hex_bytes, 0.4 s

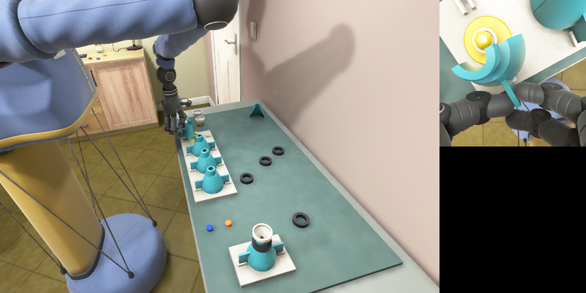R -219 590 967, 4 100 -3, -32 -1 -95, 0, tips 0 -10 159, 15 11 161, -15 3 157. Base. Camera 668, -3 58 82, 100 6 0

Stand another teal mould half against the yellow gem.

82E7D882A807811800FFF8007F98108008008008007EE7FD800800800
